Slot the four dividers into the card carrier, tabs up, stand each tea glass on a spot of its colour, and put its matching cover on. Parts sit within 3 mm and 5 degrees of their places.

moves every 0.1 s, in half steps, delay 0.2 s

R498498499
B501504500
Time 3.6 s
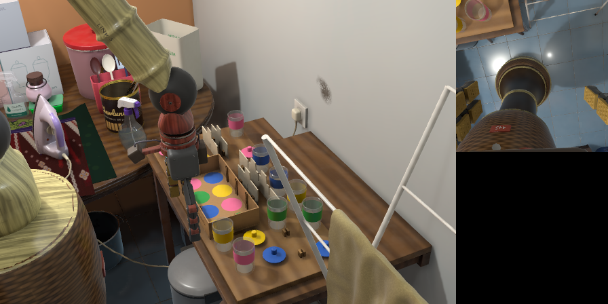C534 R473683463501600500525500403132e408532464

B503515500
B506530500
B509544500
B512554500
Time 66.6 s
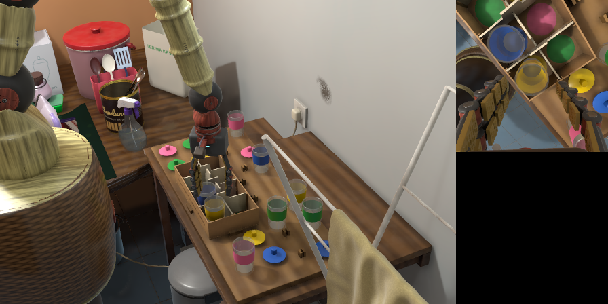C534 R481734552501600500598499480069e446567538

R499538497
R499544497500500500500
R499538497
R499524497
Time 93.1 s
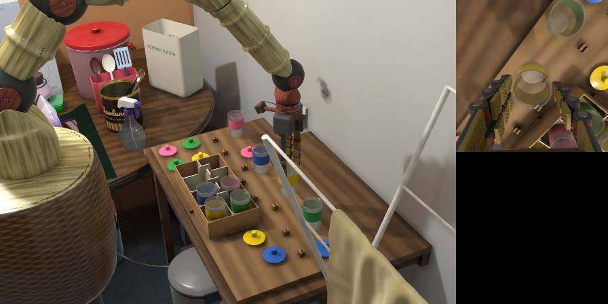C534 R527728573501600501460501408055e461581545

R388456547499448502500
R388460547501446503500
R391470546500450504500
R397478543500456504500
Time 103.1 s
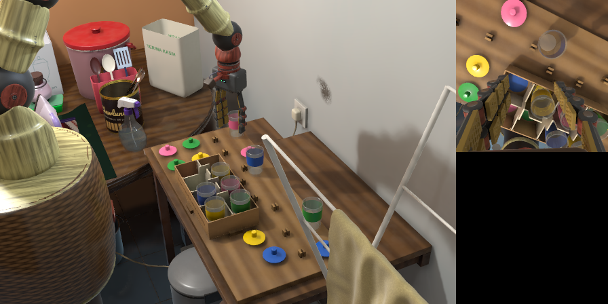C534 R501725614500600500576500435069e446579568

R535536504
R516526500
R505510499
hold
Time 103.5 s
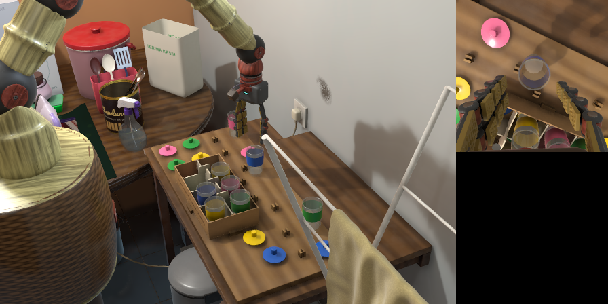C534 R510734615499600500576501435069e452589569

hold
hold
R499510497
R499526497
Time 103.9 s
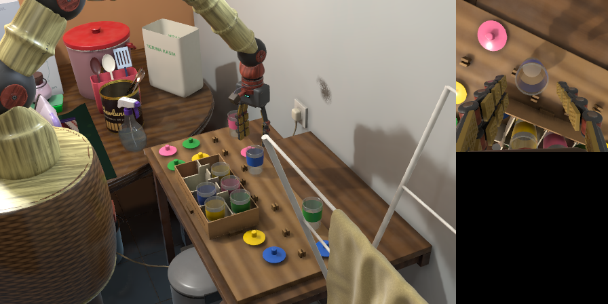C534 R511735615500600501576500435069e452590570

R499542497
R498544499
R498536499
R497524498
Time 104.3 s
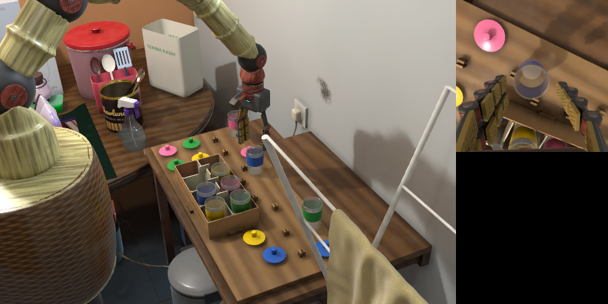C534 R511741615500600500576500435069e454596571

R498508496
R498500496
hold
R499496497500500500481
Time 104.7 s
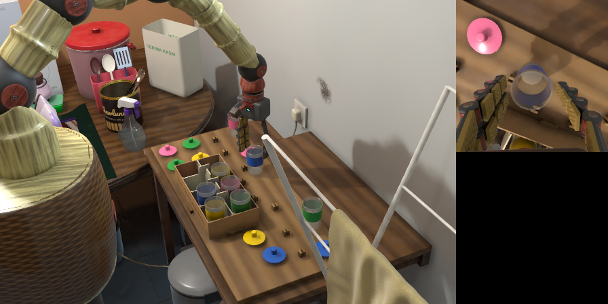C534 R511746615500600500576500435069e455598572

hold
hold
hold
hold
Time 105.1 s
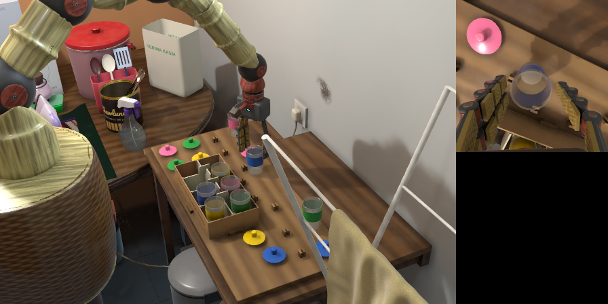C534 R511746615500600500576500435064e455598572

hold
hold
hold
R497498498500500500494
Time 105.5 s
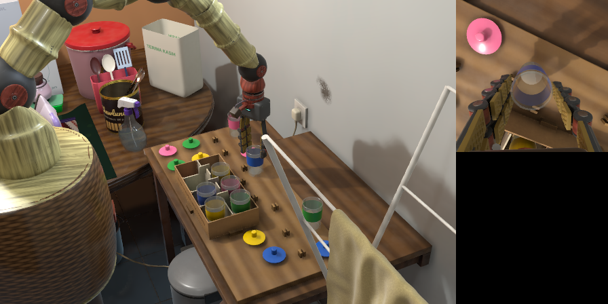C534 R511746615500600500576500435055e455598572

hold
hold
hold
R499496497
hold
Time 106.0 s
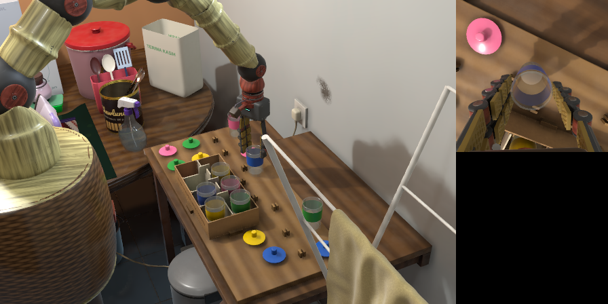C534 R511746616501600500576500435055e455598572

hold
R498482496
R495462497
R484436496
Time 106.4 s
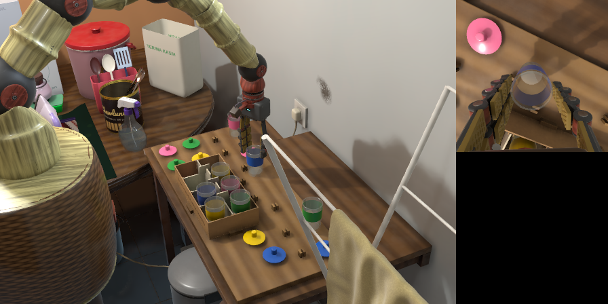C534 R511745615500600500576500435055e455598572

R465420494
R438412488500496500500
R415414484500494500500
R400426482499492502500
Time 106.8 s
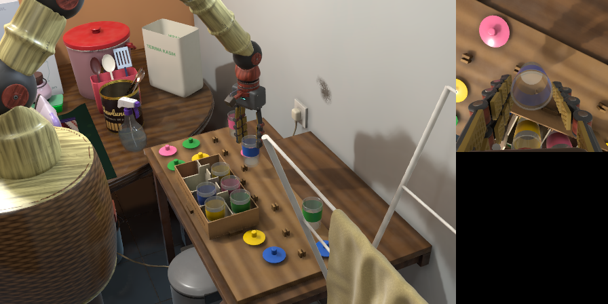C534 R502730614501600501577500437055e448584569

R397440483499492502500
R409460485499492502500
R425476487499494502500
R446492490
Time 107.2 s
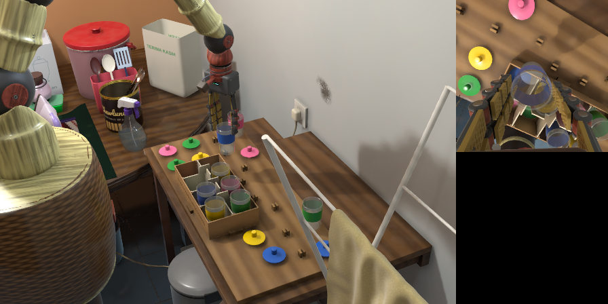C534 R485720611502600501580499440055e436569565

R467500493499498502500
R484502496
hold
hold
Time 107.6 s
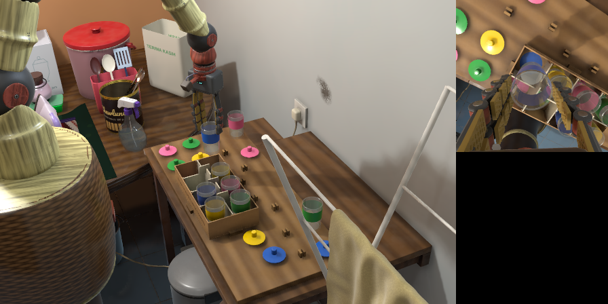C534 R477720610501600500581500442055e432566565

hold
R499510497
R499530497
R499552497
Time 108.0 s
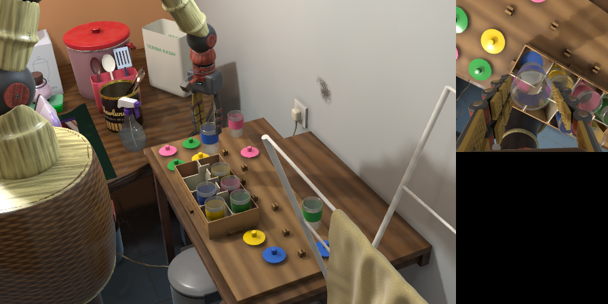C534 R477721610500600500581500442055e432567566

R498564499
R498572496
R498570496
R498558496
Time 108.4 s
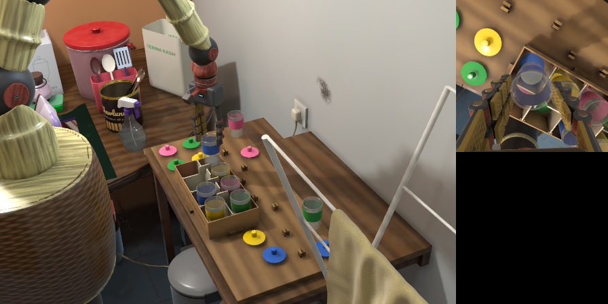C534 R477734610500600500581500442055e437576570

R499542497
R498526496
R499514497501500498510
R497506498
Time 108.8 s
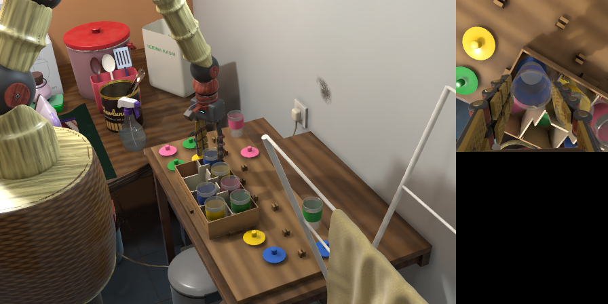C534 R477744610500600500581500442055e440584573

hold
hold
R499496497
hold
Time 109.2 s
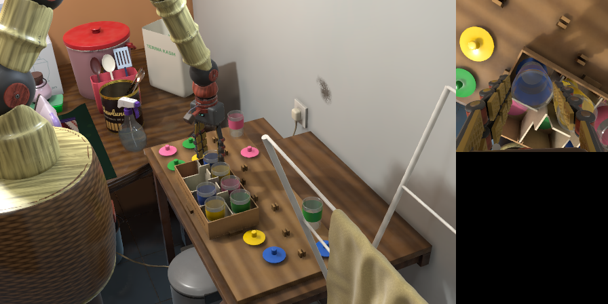C534 R477745610501600500581499442065e440585573

hold
hold
R499480497
R500462496500500500504
R511442488
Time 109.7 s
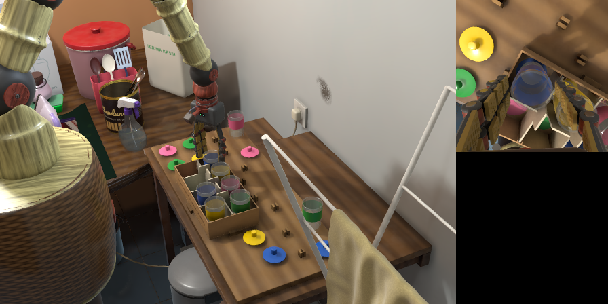C534 R477743610501600500581499442065e439584573

R525436473500502500500
R552440449500506500500
R576452428499512502500
R593466415499516502500
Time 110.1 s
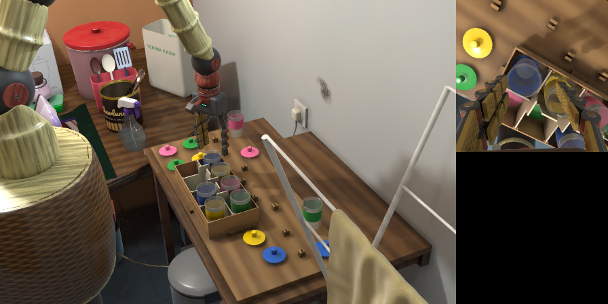C534 R483733605501600500580499440069e439576566

R597476410500518500500
R598484409500518500500
R597488408498520499500
R599492407498522499500
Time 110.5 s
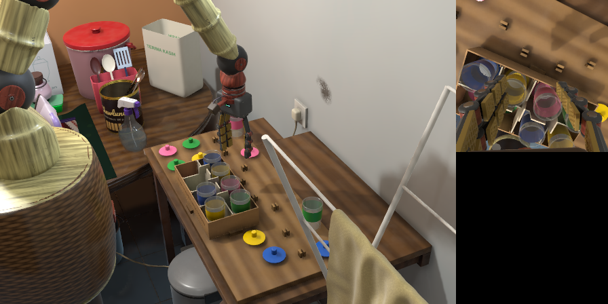C534 R505728585500600501572501430069e449574554

R598498406498522499500
R599502407498520499500
R598506409498520499500
R595508411499518497500
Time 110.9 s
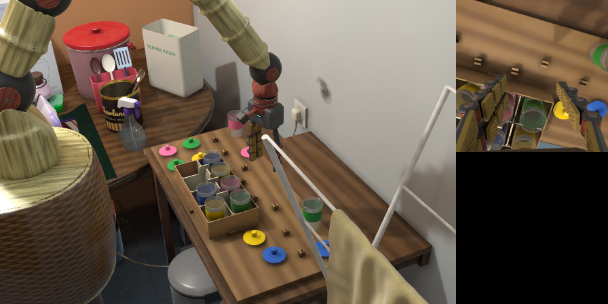C534 R525728567499600500561501420069e459579543

R590512415499516497500
R576516428499512497500
R561518442498508499500
R538520462
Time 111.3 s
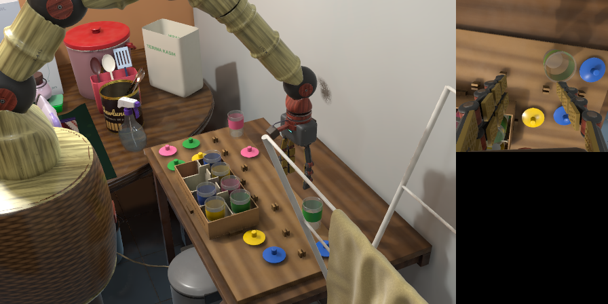C534 R541731553499600501553501415069e469587534

R522518478499502497500
R506510490
hold
hold
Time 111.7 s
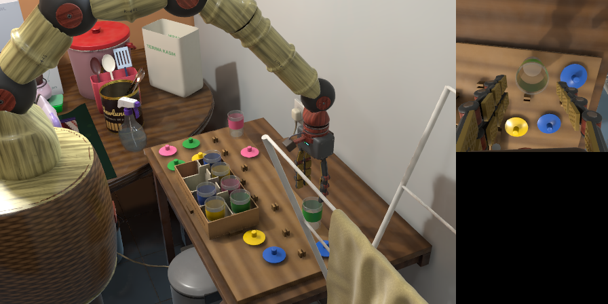C534 R547735547500600500551500414069e472592531

hold
hold
R498498499
R498498499
R499498502
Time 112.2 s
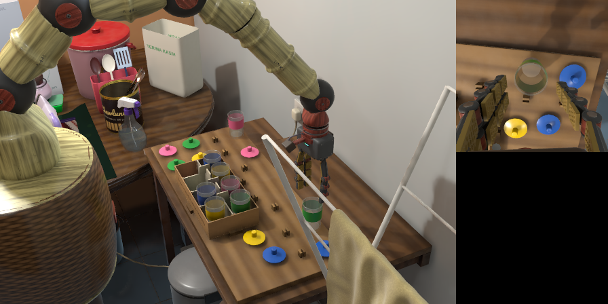C534 R547735547500600500551500414069e472592531

hold
hold
hold
R498508496
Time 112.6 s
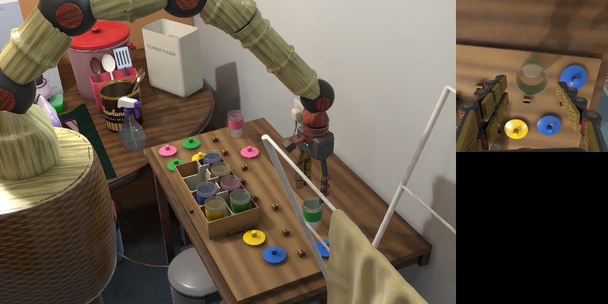C534 R547735548500600500551500414069e472593531

R498522496
R497538498
R498540499
R498534499
R499520497
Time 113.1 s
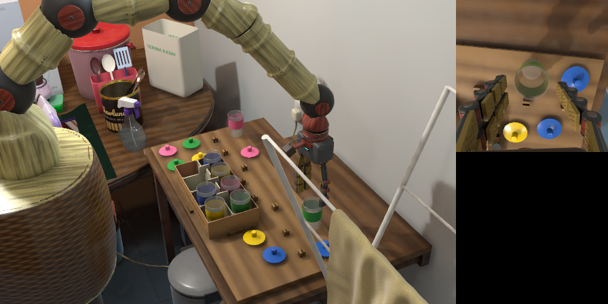C534 R547741548500600500551500414069e474598532

R498508496
R497500498
hold
R498496499500500500481
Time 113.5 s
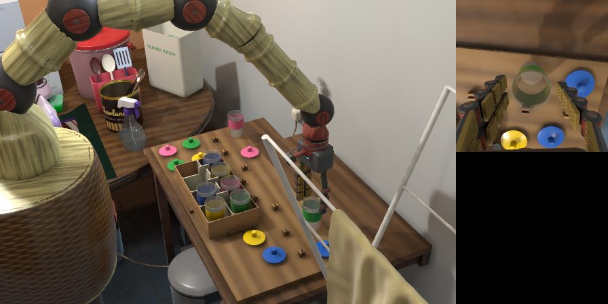C534 R547745548500600500551500414069e475600532

hold
hold
hold
hold
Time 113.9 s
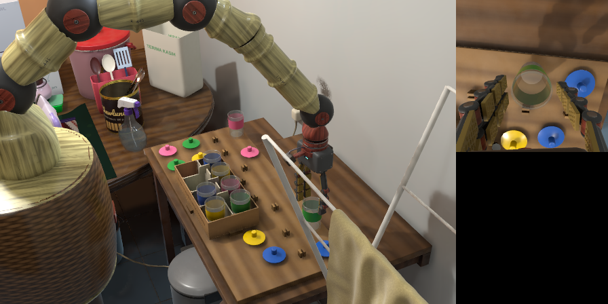C534 R547745548500600500551500414065e475600532

hold
hold
hold
R497496498500500500493
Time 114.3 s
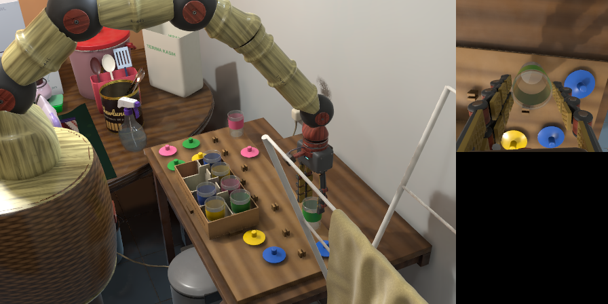C534 R547745548500600500551500414055e475600532

R497496498500500500504
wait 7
R499496497
hold
hold
R497480498
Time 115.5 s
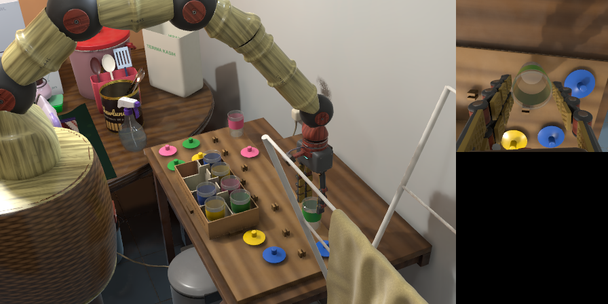C534 R547745548500600500551500414055e475600532

R494462499
R480438507
R461426517
R434422531
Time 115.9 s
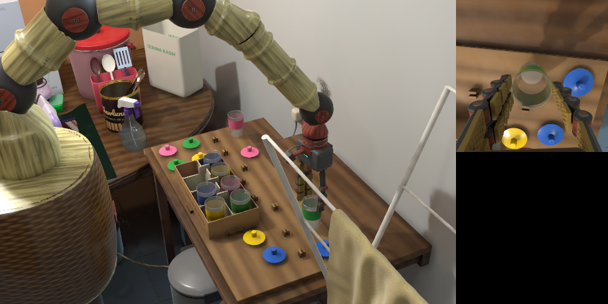C534 R546739548500600500551500414055e473594532

R413426540
R396438549
R391446550
R387458553
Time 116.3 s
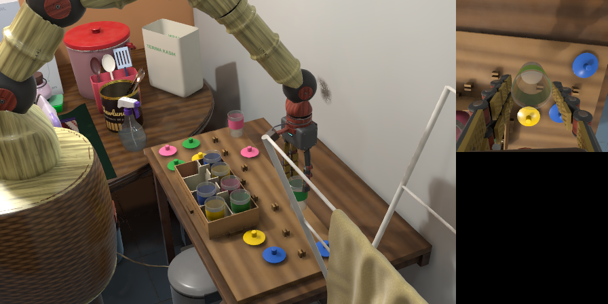C534 R530725556501600500551499414055e461577536

R387464553
R384470554
R384474554
R381480554
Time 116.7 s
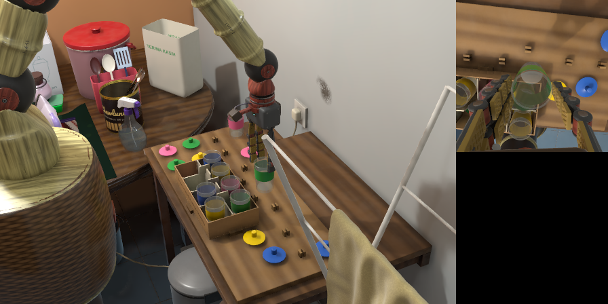C534 R510719565501600500551499414055e448565541

R382484553
R385490552
R393494550
R407502541
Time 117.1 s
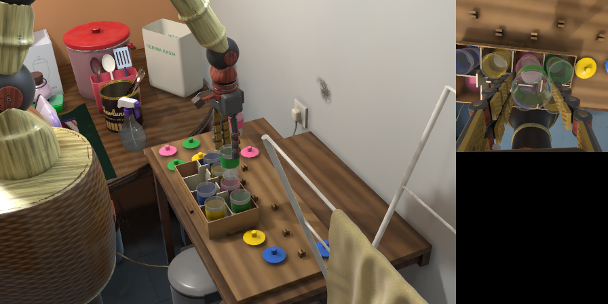C534 R484715578501600500551499414055e435558547

R428508533
R451514521
R471514511
R487508502
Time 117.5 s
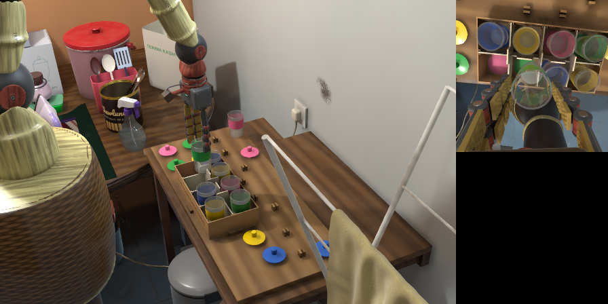C534 R469717585501600500551499414055e428557552

hold
hold
hold
R498512499
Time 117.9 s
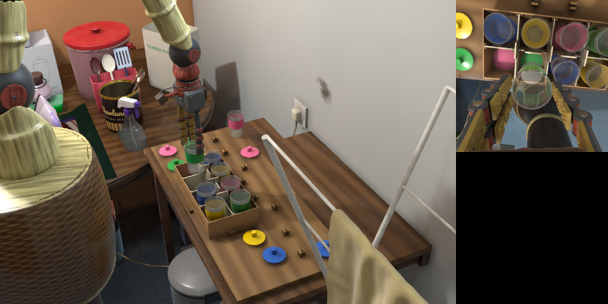C534 R467719586500600500551500414055e428558553

R499530502
R500552500
R500564500
R498572496
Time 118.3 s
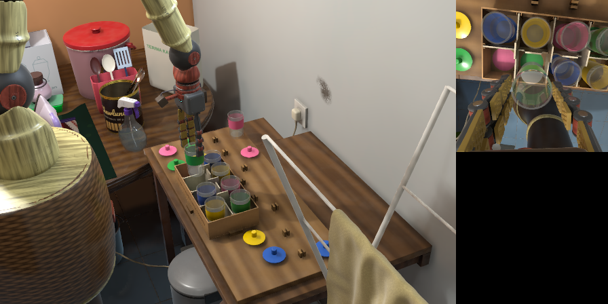C534 R467723586500600500551500414055e431562556

R498570496
R498558496
R496544495
R498526499
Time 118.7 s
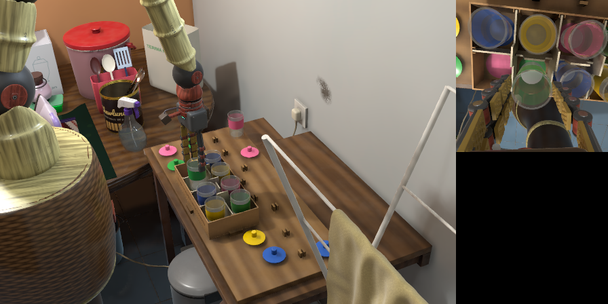C534 R467740586500600500551500414055e437573561

R499516497501500498510
R499504497501500498505
hold
hold
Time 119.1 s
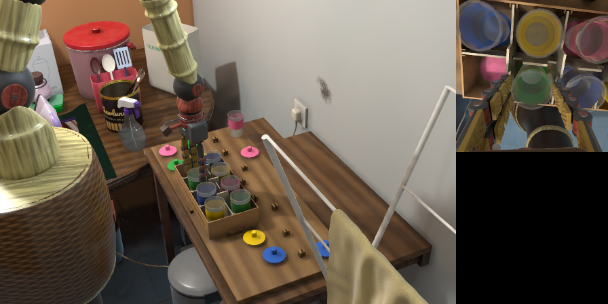C534 R467744586501600500551500414055e439577562

hold
R498498499
hold
hold
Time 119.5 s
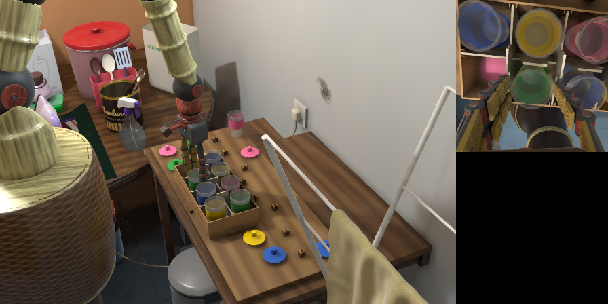C534 R467744586501600500551500414060e438577562

hold
R498480496
R500464500500500500509
R508448518500504500500
R513444542500506500500
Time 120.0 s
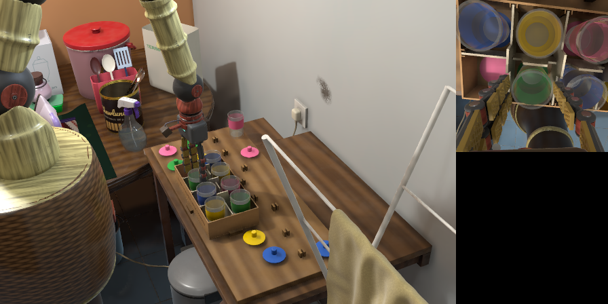C534 R467741587501600500551500414060e437575562

R526446575500512500500
R533456599499518502500
R540468615499524502500
R543476619502528501500
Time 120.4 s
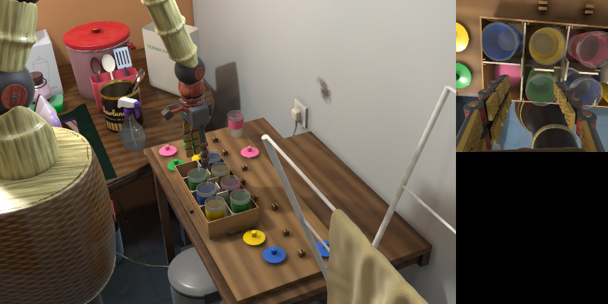C534 R471732597501600500545500411067e434571565

R541482618503530499500
R539486617503532499500
R538490619503532499500
R540496620503534499500
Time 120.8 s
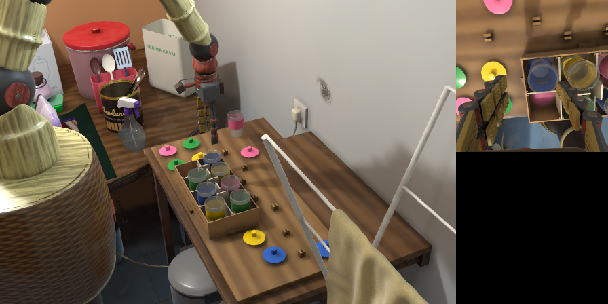C534 R480728625500600500524500403069e435578575

R542500621503532499500
R541504618503530499500
R539506612503526499500
R537510604503522499500
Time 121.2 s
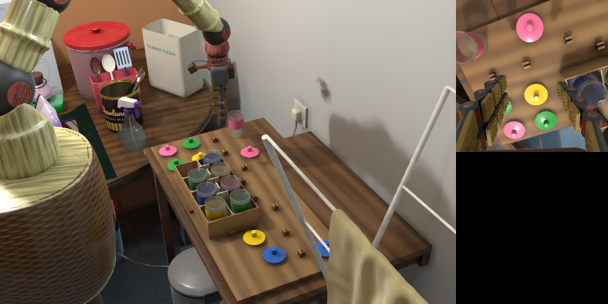C534 R489728650499600500502500400069e438591587

R530514589503518499500
R523518568504512498500
R515518543504506498500
R506514522
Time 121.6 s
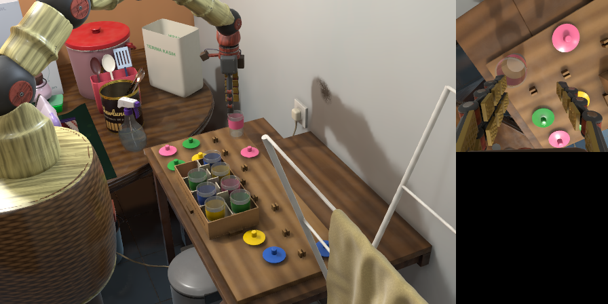C534 R495732669499600500488500401069e441609595

R501508505503502499500
hold
R499496497
hold
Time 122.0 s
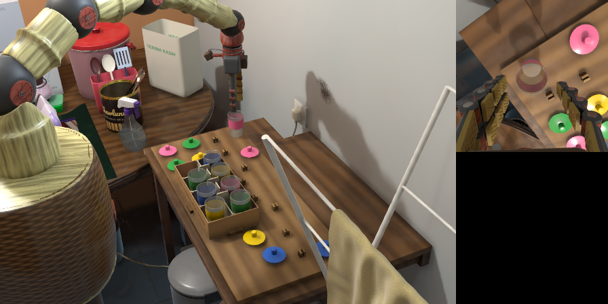C534 R496735672499600500487500401069e441614597

hold
R499510497
R499524497
R498540496
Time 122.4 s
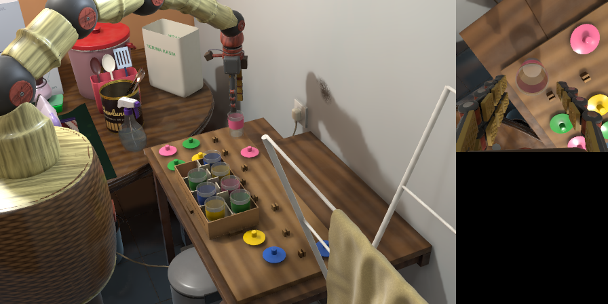C534 R497735673500600501487501401069e441615597

R497542498
R497536498
R498524496
hold
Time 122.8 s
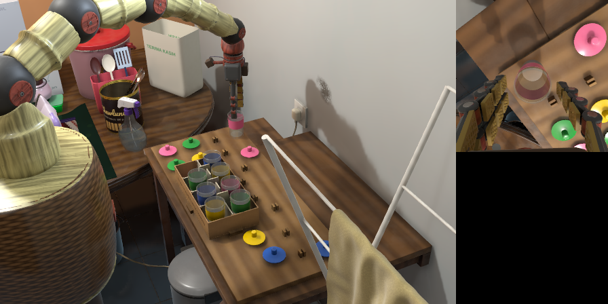C534 R497744673499600501487501401069e442622598

R497500494
hold
R498496496500500500481
hold
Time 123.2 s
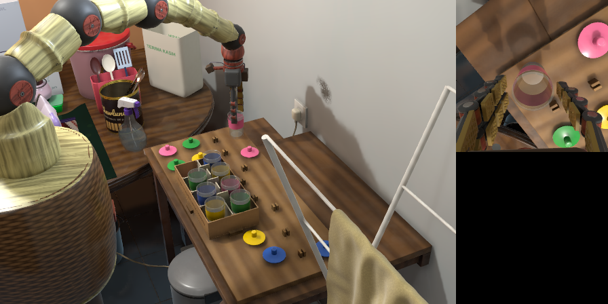C534 R497746673500600501487501401069e442623598

hold
hold
hold
hold
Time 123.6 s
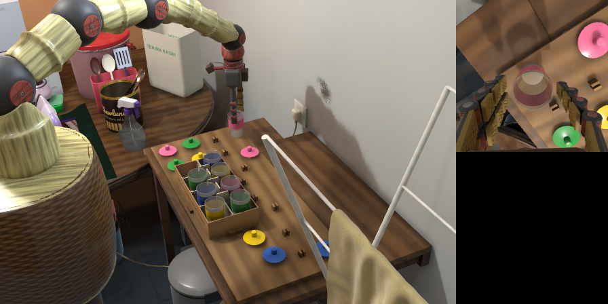C534 R497746673499600501487501401067e442624598

hold
hold
hold
R498496496500500500494
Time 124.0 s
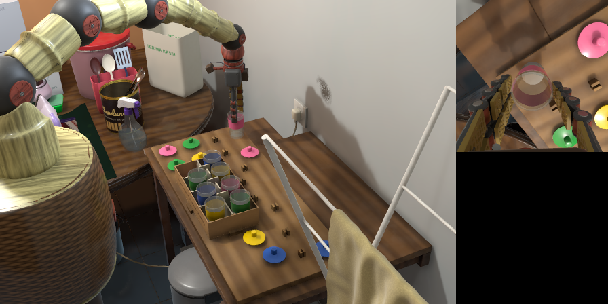C534 R497746673499600501487501401055e442624598

hold
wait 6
R496496495
hold
hold
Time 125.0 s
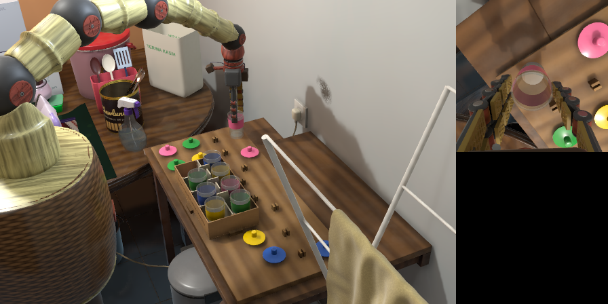C534 R497746673500600501487501401054e442624598

R496480495
R496460491
R489432480
R479418460
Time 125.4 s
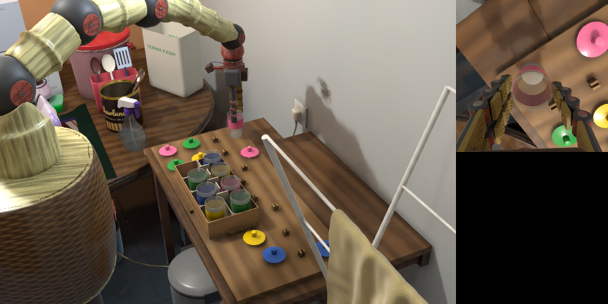C534 R496743672500600501487501401054e441620598

R467418437
R459426419500502500500
R449436404
R445444395497504501500
